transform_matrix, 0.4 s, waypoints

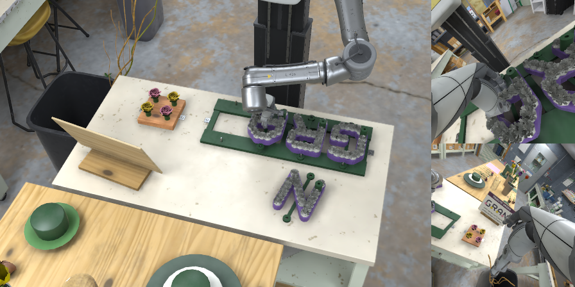R 384 -301 468, 0 0 -100, 100 0 0, 104, tips 9 -10 133, 25 112 135, 7 113 135, -11 113 131. L 504 143 51, 0 1 -100, 99 10 0, 26, tips 15 -30 134, 26 -72 135, 7 -72 135, -11 -47 60. Base. Camera 1744 552 1460, -58 -29 -76, -39 92 -5
right matrix: 0.000 1.000 -0.002 0.384 1.000 0.000 0.002 -0.301 0.002 -0.002 -1.000 0.468; gripper: 0.104; thumb: 0.009 -0.010 0.133; index: 0.025 0.112 0.135; middle: 0.007 0.113 0.135; ring: -0.011 0.113 0.131
left matrix: -0.103 0.995 0.001 0.504 0.995 0.103 0.014 0.143 0.014 0.002 -1.000 0.051; gripper: 0.026; thumb: 0.015 -0.030 0.134; index: 0.026 -0.072 0.135; middle: 0.007 -0.072 0.135; ring: -0.011 -0.047 0.060
base: 0.000 0.000 0.000

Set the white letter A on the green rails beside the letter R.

right matrix: 0.000 1.000 -0.001 0.384 1.000 0.000 0.001 -0.301 0.001 -0.001 -1.000 0.468
left matrix: -0.103 0.995 0.002 0.503 0.995 0.103 0.013 0.143 0.013 0.004 -1.000 0.041; gripper: 0.011; thumb: 0.017 -0.059 0.123; index: 0.024 -0.057 0.131; middle: 0.006 -0.058 0.129; ring: -0.011 -0.046 0.060
